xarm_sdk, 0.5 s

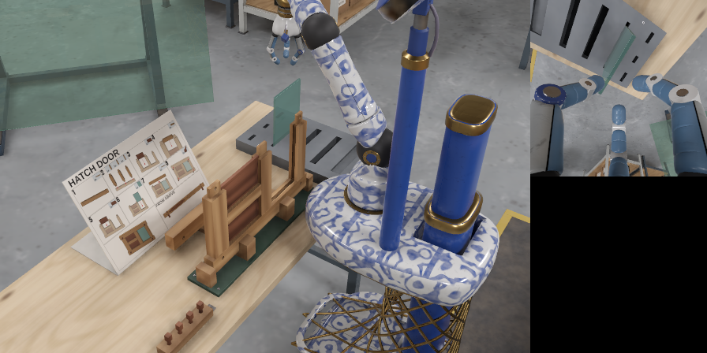R 509 -232 302, 2 0 -100, 100 -4 2, 38, tips 0 -27 147, 23 13 146, -23 14 146. Base. Camera -423 1317 1286, 42 -65 -63, -84 -54 0
arm.set_servo_cartesian([509.2, -232.0, 302.5, 179.1, -0.3, 87.8])
arm.set_gripper_position(225)
arm.move_thumb(0.0, -27.1, 146.9)
arm.move_index(23.1, 13.3, 146.5)
arm.move_middle(-23.0, 13.7, 146.2)
base.move(0.0, 0.0, 0.0)

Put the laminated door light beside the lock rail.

arm.set_servo_cartesian([514.7, -249.9, 233.3, 179.8, 0.4, 87.9])
arm.move_thumb(0.0, -27.3, 146.9)
arm.move_index(23.5, 13.4, 146.6)
arm.move_middle(-23.0, 13.8, 146.3)
